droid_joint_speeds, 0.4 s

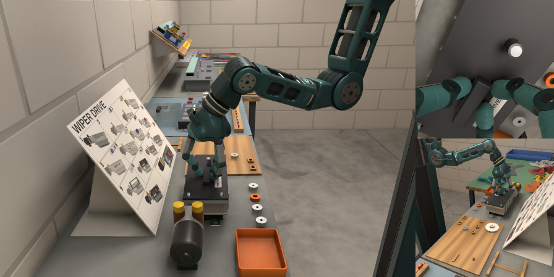R joints -42 6 104 -14 -72 -160, 388 247 954, 0 0 -100, -93 -37 0, 22, tips 0 -24 152, 14 8 152, -15 8 152. Torso joints 832. Base. Camera 124 873 1329, 36 -85 -39, -92 -39 -2

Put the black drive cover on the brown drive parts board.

[0.00, 0.00, 0.00, 0.00, 0.00, 0.00, 0.91, 0.000, 0.000, 0.000, -0.011, -0.006, 0.000, 0.011, -0.006, 0.000, 0.000, 0.000, 0.000, 0.000]
